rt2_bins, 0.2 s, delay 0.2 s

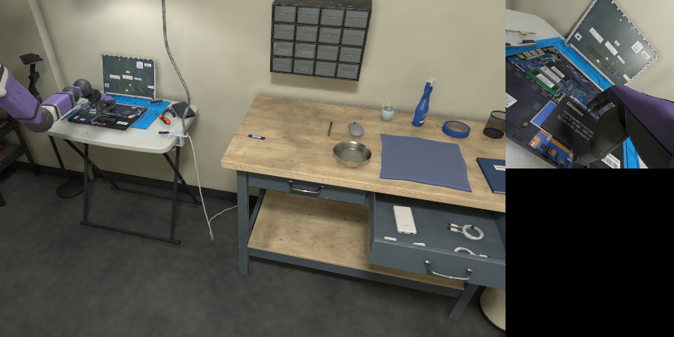R 624 80 117, 3 -4 -100, 100 -3 3, 68, tips 15 6 122, 23 88 123, 6 89 123, -9 32 78, -18 32 70. Base. Camera -799 -1037 1042, 77 19 -61, 25 -97 0

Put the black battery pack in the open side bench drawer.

0 128 128 127 128 129 127 99 128 128 128 128 128 128 128 128 128 128 128 128 128 128 128 128 128 128
